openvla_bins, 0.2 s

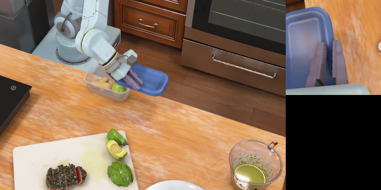R -20 -31 1488, 68 66 31, -40 69 -61, 11. Camera 1244, 3 -64 -77

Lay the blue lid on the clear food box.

101 110 144 128 128 128 31
